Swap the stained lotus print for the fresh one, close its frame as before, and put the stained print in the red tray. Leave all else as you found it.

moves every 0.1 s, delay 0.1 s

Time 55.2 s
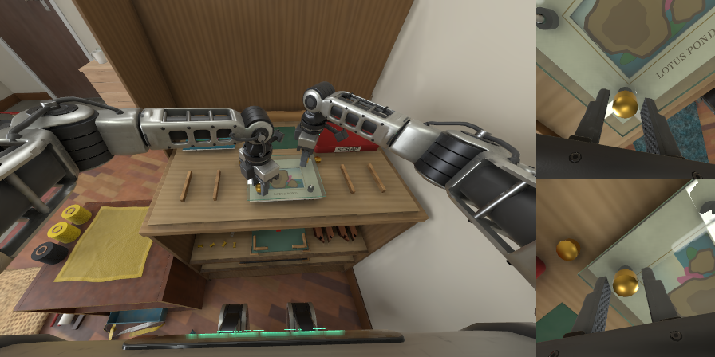C551 R529608357500600500461500408036e575551301 L492608328500600500561500421036e425541304

R500500500500490500500 L500500500500490500500
R500500500500479500500 L500500500500479500500
R500500500500462500500e501494502 L500500500500462500500
R500500500500447500500 L500500500500448500500
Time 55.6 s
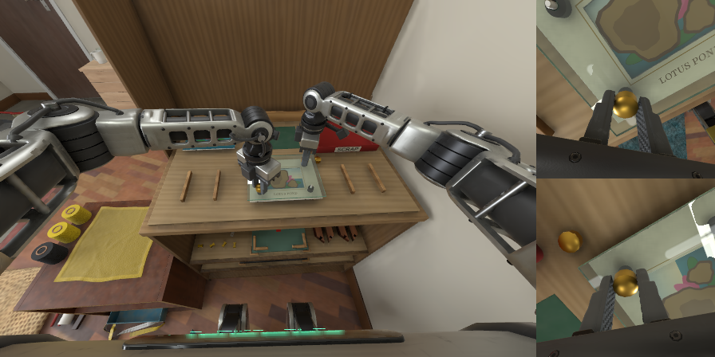C551 R529608357500600500482500402025e575551301 L492608328500600500577500437025e425541304

R500500500500441500504 L500500500500441500504
R500500500500440500500 L500500500500439500500
R500500500500439500500e501493502 L500500500500439500500
R500500500500439500500 L500500500500439500500e501510498
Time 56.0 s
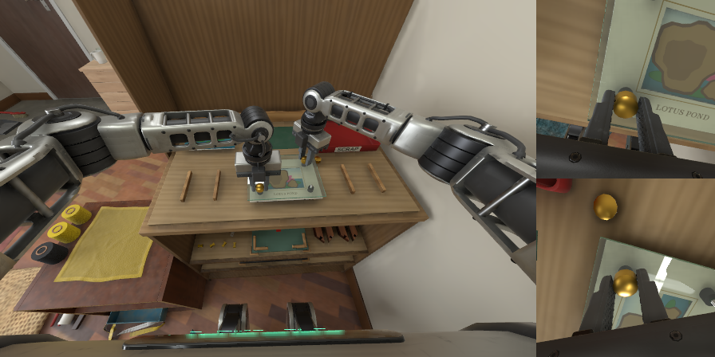C551 R529608357500600500563500422025e575549302 L492608328500600500598500518025e425543303

R500500500500439500500 L500500500500439500500
R500500500500439500500 L500500500500439500500
R500500500500439500500 L500500500500439500500
R500500500500439500500 L500500500500439500500
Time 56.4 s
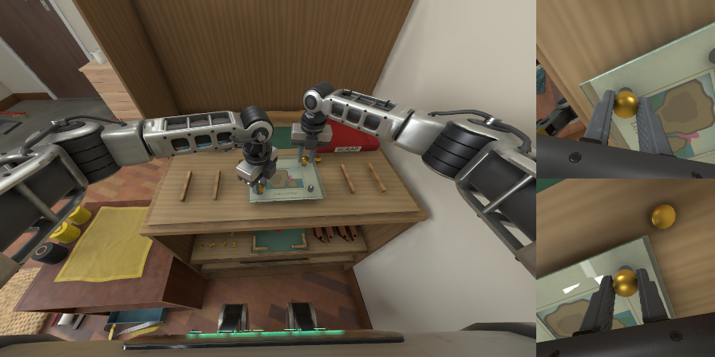C551 R529608357500600500600500501025e576547303 L492608328500600500548500588025e425547302

R500500500500439500500e500494502 L500500500500439500500
R500500500499439500500 L500500500500439500500
R500500500499439500500 L501500500500439500500
R500500500500439500500 L500500500500439500500
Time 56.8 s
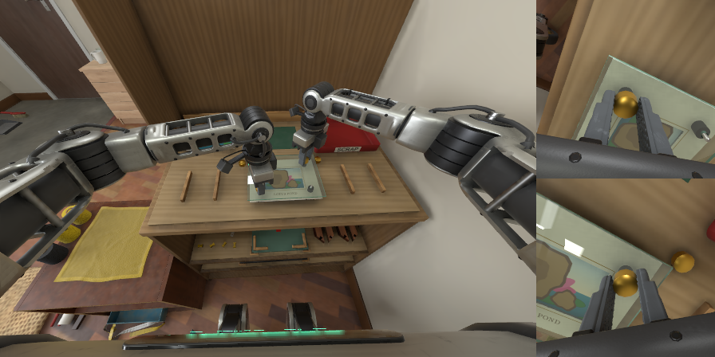C551 R529608357500600500562500579025e576545303 L492608328500600500461500592025e425551301

R500500500500439501500e501496501 L500500500500440500500
R500500500500439501500 L500500500500440500500
R500500500500439500500 L500500500500439500500
R500500500500439500500 L500500500500439500500
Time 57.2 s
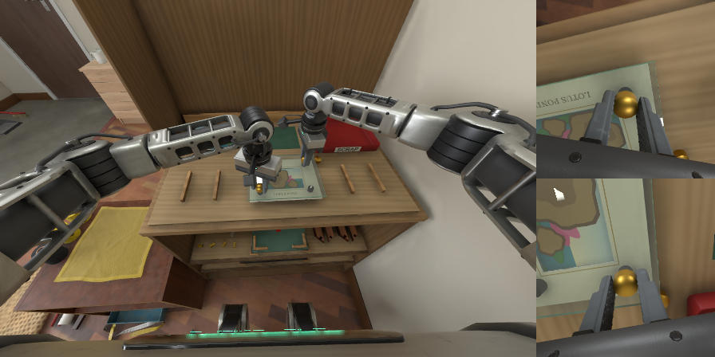C551 R529608357500600500477500597025e576544303 L492608328500600500404500528025e426554300

R500500500500439500500e500495501 L500500500500439500500e503514495
R500500500500439500500 L500500500500439500500
R500500500500439500500 L500500500500439500500
R500500500500439500500 L500500500500439500500
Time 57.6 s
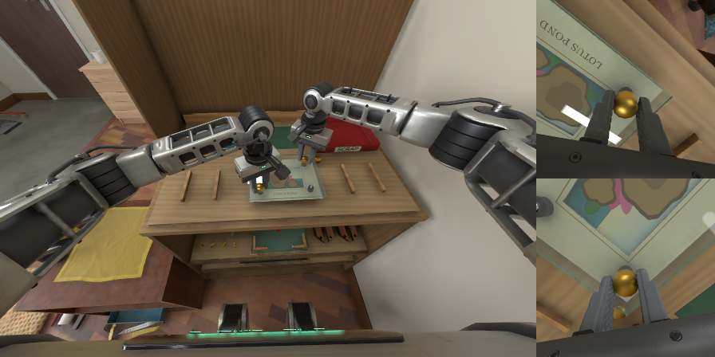C551 R529607357500600500410500543025e576542304 L492607328500600500418500442025e427560298

R500500500500439500500e500496501 L500500500500439500500
R500500500500443500500 L500500500500443500500
R500500500500464500500 L500500500500464500500
R500500500500487500500 L500500500500486500500
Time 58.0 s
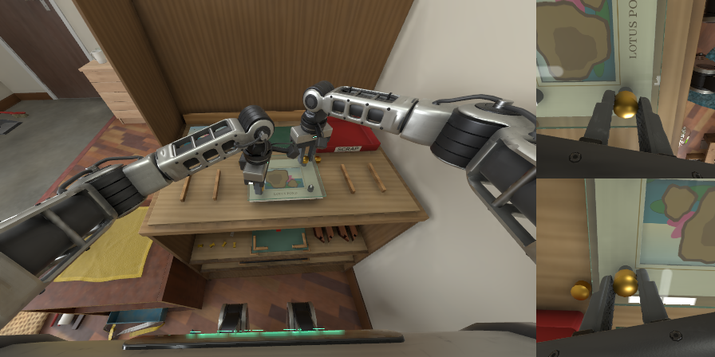C551 R529607357500600500408500462025e576541304 L492607328500600500488500401025e429565296

R500500500500498500500
hold
R500500500500501500511 L500500500500502500511
R500500500500509500500 L500500500500510500500
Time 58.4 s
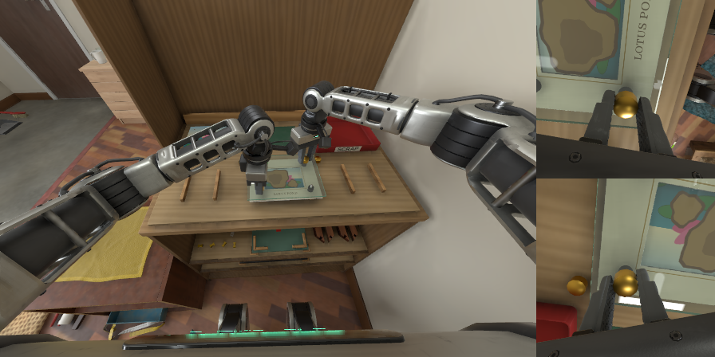C551 R529607357500600500409500458026e576541304 L492607328500600500493500400025e429565295

R500500500500521500500 L500500500500521500500
R500500500500538500500 L500500500500538500500
R500500500500552500500e500500500 L500500500500552500500
R500500500500559500500 L500500500500559500500
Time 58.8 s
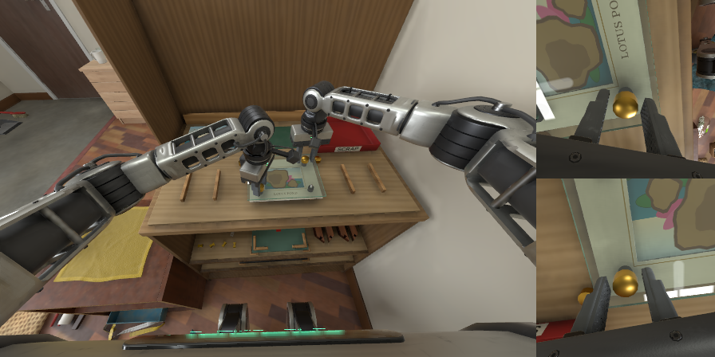C551 R529607357500600500400500497036e576542304 L492607328500600500453500412036e428563296

R500500500500561500500 L500500500500561500500
R500500500500561500500 L500500500500561500500
R500500500500561500500e499500501 L500500500500561500500
R500500500500561499500 L500500500500561499500
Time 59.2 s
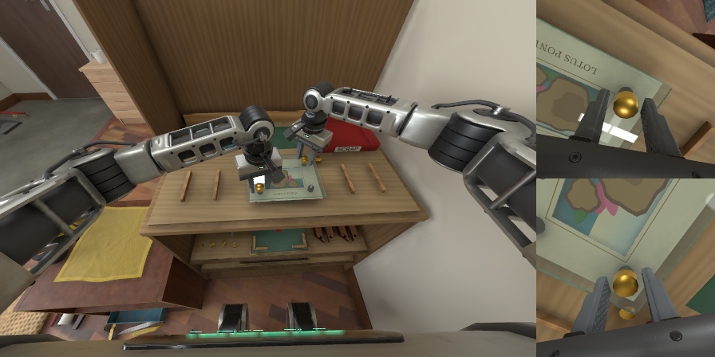C551 R529607357500600500435500576036e576543303 L492607328500600500402500481036e427558299

R500499500500561500500 L499500500500561500500
R500500500500561500500 L499500500500561500500
R501500500500561500500 L501500500500561500500
R500500500500561500500e500500500 L500500500500560500500
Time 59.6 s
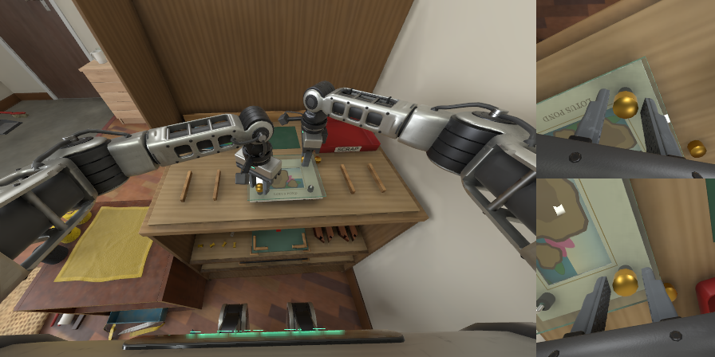C551 R529607357500600500519500598036e576544303 L492608328500600500424500565036e425553300

R500501500500561500500 L500499500500560500500
R500500500500561500500 L500500500500561500500
R500501499499560500500 L501500500499561500500
R500500500500560500500 L500500500499561500500
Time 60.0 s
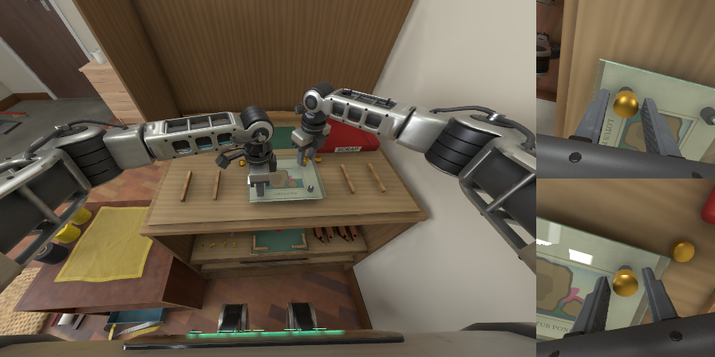C551 R530608357500600500589500546036e576545303 L492608328500600500503500600036e425549302

R500500500500561500500e500501500 L500499500500561499500
R499500500500561500500 L500500500500561499500
R500499500500561500500 L500500500500561500500
R500500500500561500500 L500500500500561500500
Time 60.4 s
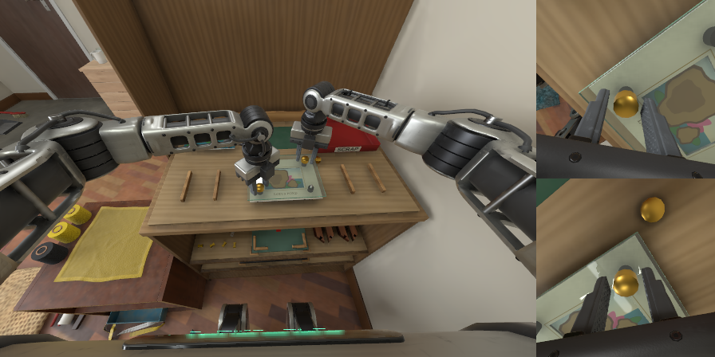C551 R529608357500600500592500460036e576546303 L492608328500600500580500560036e425546303

R500500500500561500500 L500500500500561500500
R500500500500561500500e500503499 L500500500500561500500
R500500500500561500500 L500500500500561500500
R500500501500561500500 L500500500500561500500
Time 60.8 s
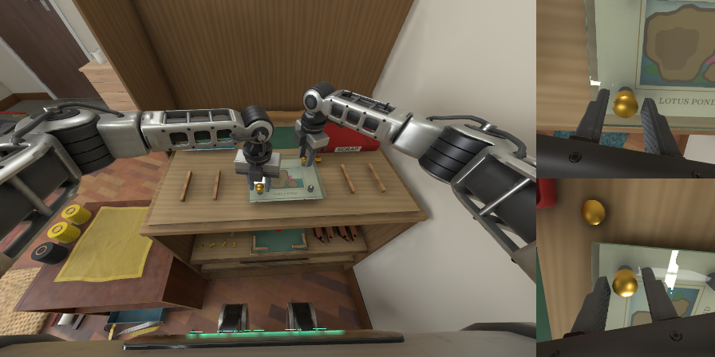C551 R530607357500600500526500403036e576549302 L492608328500600500597500475036e425543303

R499501500500557500500 L500500500500556500500
R500500500500536500500 L500500500500536500500
R500500499500513500500
hold
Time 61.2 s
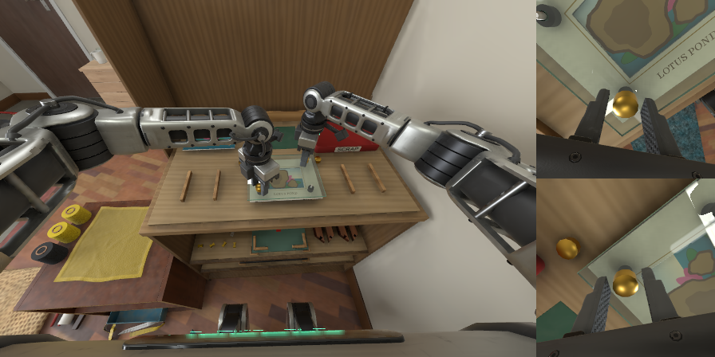C551 R529607357500600500462500408036e575551301 L492608328500600500562500421036e425541304

R500500500 L500500500500500500500
hold
hold
R500500500500490500482 L500500500500490500482
R500500500500479500500e501494502 L500500500500478500500
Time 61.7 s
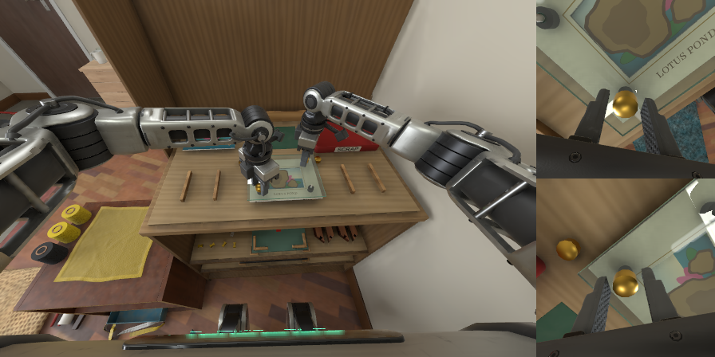C551 R529608357500600500463500407036e575551301 L492607328500600500563500422034e425541304

R500500500500462500500 L500500500500462500500
R500500500500448500500 L500500500500448500500
R500500500500441500500 L500500500500441500500
R500500500500439500500 L500500500500439500504
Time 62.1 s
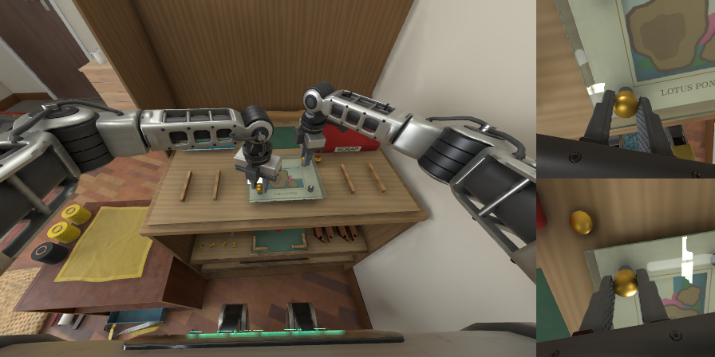C551 R529608357500600500523500403025e575549302 L492607328500600500596500473025e425542303

R500500500500439500504e501493502 L500500500500439500500e500510498
R500500500500439500500 L500500500500439500500
R500500500500439500500 L500500500500439500500
R500500500500439500500 L500500500500439500500
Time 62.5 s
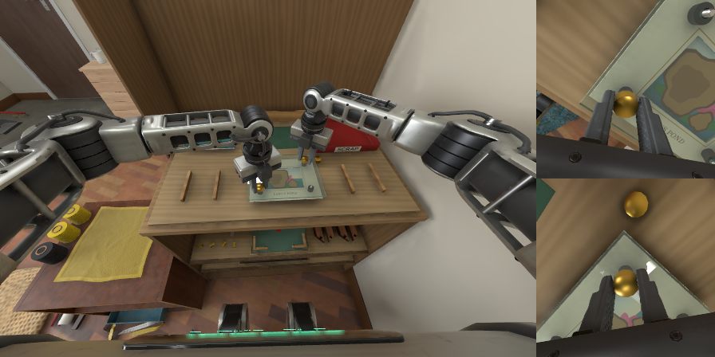C551 R529607357500600500591500458025e576547302 L492607328500600500581500558025e425545303

R500500500500439500500 L500500500500439500500
R500500500500439500500e501494501 L500500500500439500500
R500500500500439500500 L500500500500439500500
R500500500500439500500 L500500500500439500500
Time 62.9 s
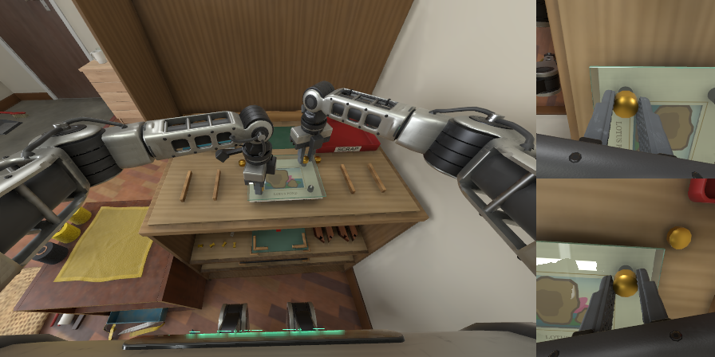C551 R529608357500600500590500544025e576546303 L492607328500600500505500600025e425548302

R500500500500439500500 L500500500500439500500
R500500500499439500500e499496501 L500500500500439500500
R500500500499439500500 L500500500500439500500
R500500500500439500500 L500500500499439500500
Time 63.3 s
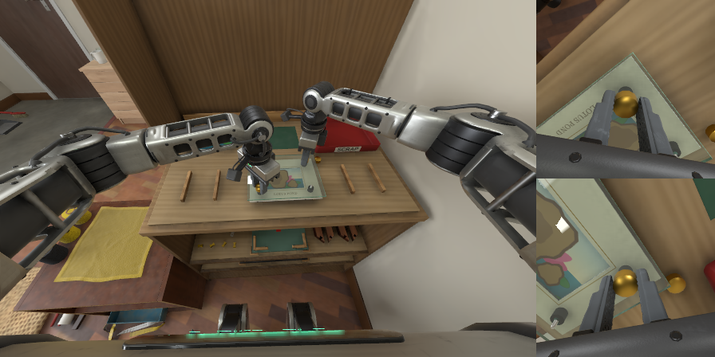C551 R529608357500600500521500598025e576544303 L492607328500600500425500566025e425552301

R500500500500439500500e501494501 L500500500499439500500
R500500500499439500500 L500500500500439500500
R500500500499439500500 L500500500500439500500e503514495
R500500500500439500500 L500500500500439500500
